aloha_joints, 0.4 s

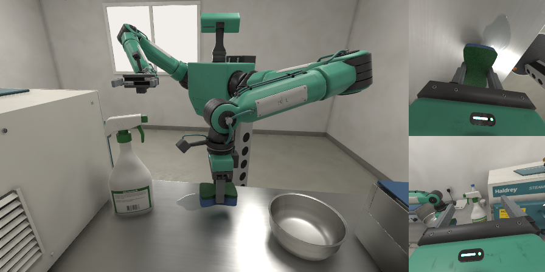R joints 126 13 -122 114 -17 -41 -37, 576 163 315, 58 82 0, 82 -58 -1, 110. L joints -41 107 31 105 99 -76 -11, 507 510 63, 0 1 -100, -57 -82 -1, 46. Torso joints 627. Camera 806 821 388, -58 -73 -36, -78 62 1
[-0.716, 1.863, 0.539, 1.825, 1.726, -1.327, -0.198, 0.42, 2.202, 0.233, -2.128, 1.988, -0.294, -0.712, -0.651, 1.00, 0.627]

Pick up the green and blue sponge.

[-0.900, 2.088, 0.589, 1.653, 1.861, -1.183, -0.098, 0.40, 2.205, 0.231, -2.127, 1.990, -0.290, -0.714, -0.652, 1.00, 0.627]
